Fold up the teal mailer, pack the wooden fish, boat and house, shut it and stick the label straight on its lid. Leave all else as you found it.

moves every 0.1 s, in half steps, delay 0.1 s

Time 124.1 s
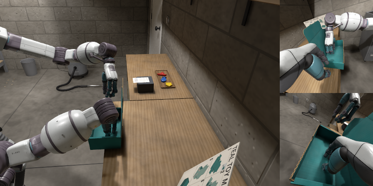C531 R465671438497600498508503600025t521535653i530581654m506580654e370648375 L455643490476595478438503578023t521464654i530421655m505420655e362624583

L498492529490466517500
Ri500502501m500504502 L499494527487466518500
L506496525484468515500
L510500523482468511500
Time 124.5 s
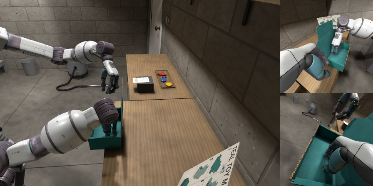C531 R465671438497600498508503600026t521535653i529581654m506581654e370648375 L454641496473589463420501561023t521464654i530421655m505420655e355626588

L514502521478470509500
Ri501502501 L514502521477470507500
L517502520476468509500
L516504519476468509500
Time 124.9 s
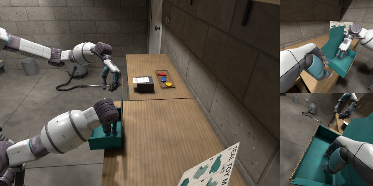C531 R465671438497600498508503600026t521535653i530581654m506581654e370648375 L457640499478579443409504541023t521464654i530421655m505420655e348631591

L514504521477468507500
Rm500504503 L513502520477468507500
Ri500502501 L514502518477468507500
L514502518477470507500
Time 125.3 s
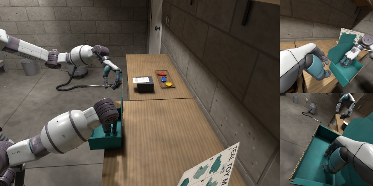C531 R465671438497600498508503600025t521535653i530581655m506581654e370648375 L459639503488569429402504521023t521464654i530421655m505420655e342635593

L522502517477470507500
L537502511477474507500
L563502500479478504500e515516474
L591502489479484501500
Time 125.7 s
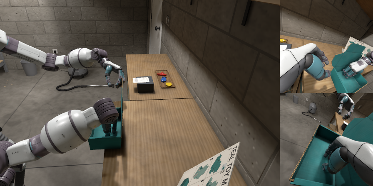C531 R465671438498600497508503600025t521535653i530581655m506581655e370648375 L467638505501554416400500499023t521464654i530421655m505420655e337641591

L608498484480488500500
Ri499502501m500505502 L614500481481490498500
L591500486486492499500
L547502491493494500500
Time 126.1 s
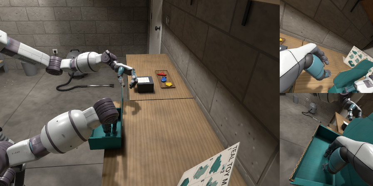C531 R465671438497600498508503600025t521535653i530581655m506581655e370648375 L488637502506542409400499493023t521464654i530421655m505420655e350642577

hold
hold
L504504501
R508526499 L513504500
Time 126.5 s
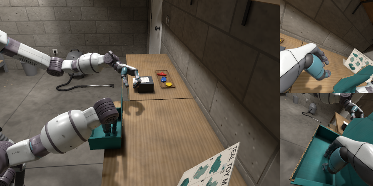C531 R465671438497600498508503600025t521535653i530580655m506581655e370648375 L489636502508541409400500491023t521464654i530421655m505420655e351642576

R523526500 L527504501
R534526501i500503500 L538504503
R542526501 L542506504500500500500
R543526500m499505502 L542506504
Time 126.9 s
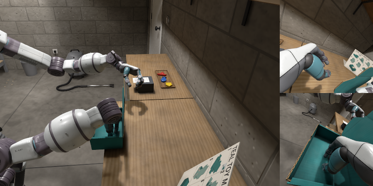C531 R470671439497600497508503600024t522535653i530579654m506580654e374645377 L495636502508541409400500491023t521464654i530421655m505420655e356640573

R541524499t500501500i499505501m499506503 L540504503
R533524500 L532506501
Rm499506503 L518506499
Rt499500500i500505502
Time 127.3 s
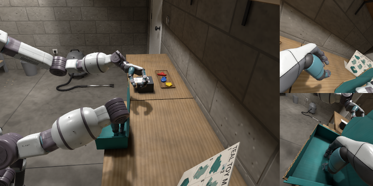C531 R476671439497600497507503600024t522536653i529580654m506580654e378642380 L501636502508541409400500491023t521464654i530421655m505420655e360638570

hold
Rm499507504
R501526498
Ri500505501
hold
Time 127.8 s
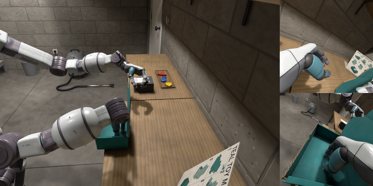C531 R476671439497600497508503600024t521535653i530580655m506580654e378642380 L501636502508541409400500491023t521464654i530421655m505420655e360638570

Ri500506501
L506506502
Rm500507503
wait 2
Rm500507503 L504510485t500503500i500497500m500498500
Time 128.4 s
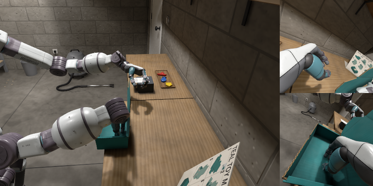C531 R476671439497600497508503600024t521535653i530580654m506580654e378642380 L501636503508541409400500491023t521464654i530421655m505420655e360638570

L501518468t500506500i500494500m500494500
Ri501506502 L500522460t500509500i500491500m500491500
Rm499508503 L499520462t501510500i500490500m500490500
L501518463t501511500i500489500m500490500
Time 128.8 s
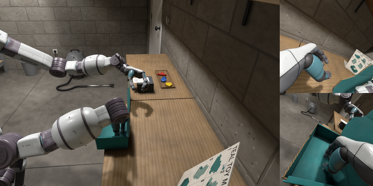C531 R476671439497600497508503600025t521535653i530581655m506581655e378642380 L500639496508541409400500491041t521473654i530412655m505411655e360640567

Ri500506501 L499518464500502500500e500506490
L488512473
L472508484
L460506493
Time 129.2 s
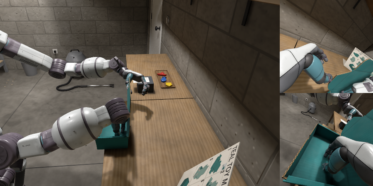C531 R476671439497600497508503600025t521535653i530581655m506581654e378642380 L497641490508541409400500492055t522479654i530404655m505405655e358642567

Rm500506503 L456506495
L458506489
L460506483t499503500
L469506471
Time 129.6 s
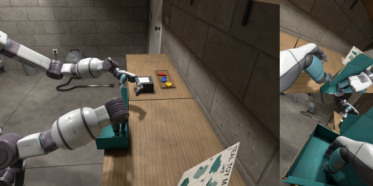C531 R476671439498600497508503600025t521535653i530580654m506581654e378642380 L487641488508542409400501491052t522477653i530404655m505405655e351646571

L479502461t499505500
Ri499507502 L495498454
L509498452t500505500
L521498453t501504500
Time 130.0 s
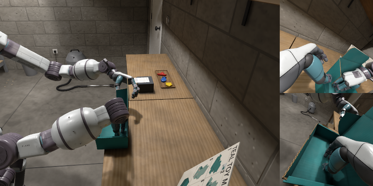C531 R476671439498600497508503600025t521535653i530580655m506581655e378642380 L484641481508541409400500492055t520480653i530404655m505405655e350647570

L527498458
L512498464t502500500
L495502471t502498500e501502496
Ri499507501 L481504476t503498500
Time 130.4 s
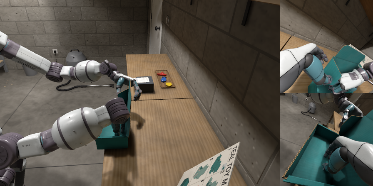C531 R476671439497600497508503600025t521535653i530581655m506581655e378642380 L486640472507541409400500492058t520483653i530404655m505405655e354647564

L480502477t503498500
Rm500505503 L488502486t502498500
Ri500506501 Lt502498500
Lt501498500
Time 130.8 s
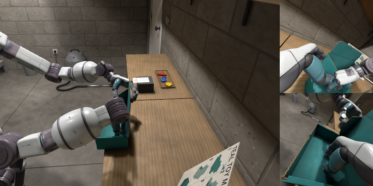C531 R476671439497600497508503600025t521535653i529581655m506581655e378642380 L483639469508541409400501492056t522481653i530404655m505405655e352649564

Lt501498500
L506504499t500499500i500502500m500502500
L507504498t499500500i500506500m500505500
Rm501506503 L508504499i500509500m500509500
L510504500i500510500m500510500
Ri500506501 L510506500i500511500m500511500
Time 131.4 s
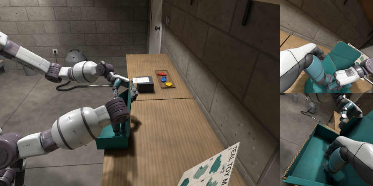C531 R476671439498600497508503600025t521535653i530581655m506581655e378642380 L483639469508541409400500492051t521482653i530410655m505410655e353648564

L510506500t500499500i500511500m500511500
Ri500505501 L510504500i500501500m500511500
Rm500506502 L510504497t501492500i500503499m500500499
L510504497t502480498i500510497m501501498
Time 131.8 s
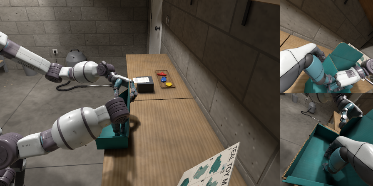C531 R477671439498600497508503600025t521535653i530582654m506581654e378642380 L485639469508541409400500492040t521483653i530420655m505424655e354648564

Rm499506503 L508504499t502473495i500516495m501503497
Ri500504502 L510504500t501482497i500511496
R500526500 L510504500t501486497i499514496m500508498
L509504502i499513496m500507499
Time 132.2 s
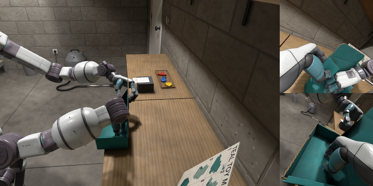C531 R476671439497600497508503600025t521535653i530582655m506581654e378642380 L486639468507541409400500492015t522462651i530429652m506426652e355648563

L509504502t500490497i499513496m500507499
Ri501504501 L509504502t500489498i500514496m500506500
Rm499506502 L509504502t500488497i500514496m500505499
Lt501486496i500515495m500506499
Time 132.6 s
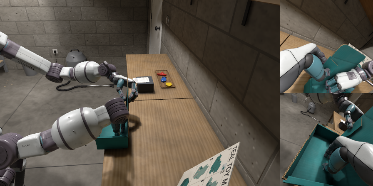C531 R476670439498600498508503600025t521535653i530581655m506581655e378642380 L487639468508541409400500492002t522457650i529435652m506434651e355647562

Lt501482495i499516494m500507499
Li499517493m500507498
Ri500504500 L504506501t500484495i499513495m501506498
Lt500489497i500510497m501504499
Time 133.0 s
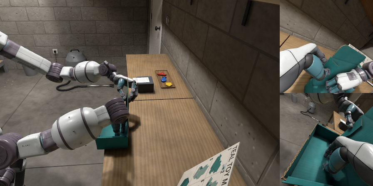C531 R477671439498600498509503600025t521535653i530581655m506581655e378642380 L487639469508541409400500492001t522458652i529437653m506437653e356647562

Rt500501500i500501500m500501501 Lt499493498i500506498m500502499
Rt501504499i500498500m500499500 L500506500t500497499i500502499m500501499
Rt501509498i500494499m500497499 L497506500t500499500i500500499m499500500
Rt501513497i500492498m500496499 L495506506t500501500i500500499m500500499
L493506512i500500499m500500499
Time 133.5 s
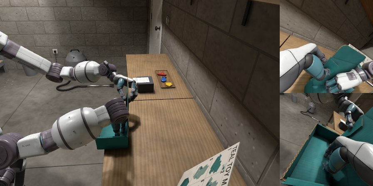C531 R477671440498600498509502600017t522541652i530579654m505579654e378642380 L487639469508541409400500492004t522460652i530434654m506435654e355647563

Rt500505499 L490504523t500500499i500501499m500500498
Rt499490502i500501501m500502501 L488502536t500502500i500500499m500499499
Rt499489503i500503502m500504502 L490496553t500506500i500493499m500493499
R498520493496498502500 L492490567t499511501i500485500m500489500
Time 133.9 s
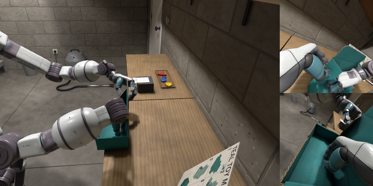C531 R477671440498600498509502600010t522546651i530577653m506576653e378642380 L485639474508541409400500492010t522462652i530431654m505432654e353648566

R493508492496498495500t500494501i499503502m500504502 L492480580t499512501i500481500m500483501
R486492489497500488500t500495501i499503502m500504502 L489478587504502501500t500509501i500487501m500486502
R479478484500502477500t500498501 L469482564518506499500m500491501
R477460480501502473500t500501500m500499499 L447486533531510496500t500501500
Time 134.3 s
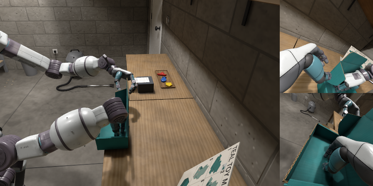C531 R475670438504600497509503600025t521535653i529581656m506581655e373645376 L482636492507544410400500492042t521475653i530412654m505414654e347644579

R485436471501500486500i501499499 L434492515538512493500t500499500e481462561
R497420460499498502500 L433496512539512495500t500498500
R506438462498496509500i500499499 L454500511528508496500t500497500
L481506506513504500500
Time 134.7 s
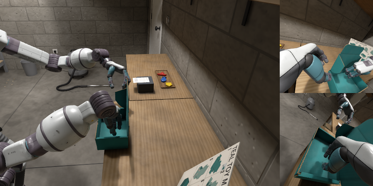C531 R473657433513599497509501600022t521537653i530580655m506580654e372644370 L470634495504563422400506499043t522475653i530411655m505412655e344638588

hold
hold
hold
hold
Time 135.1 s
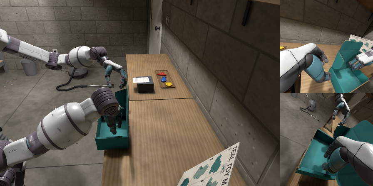C531 R474654430510599497508502600022t521537653i529579655m506580654e374641370 L468635496503567426400506501041t522473653i530411655m505412655e343636590

R501482476504494501500 L479500504513502500500
R504466445506488505500 L458500506527506498500
R504466415504480508500 L447498497536508495500
R500482410500476510500 L448502483538510493500
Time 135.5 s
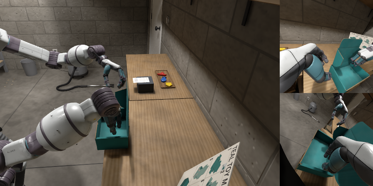C531 R474650423508600500502500600022t521537653i529579655m506580654e376637366 L462635497502576435400507505041t522473653i530411655m505412655e342633594

R500494437500482507500 L456504462539508492500
L465506441538508489500
R501504498 L469506429538506489500
L472506428538506489500
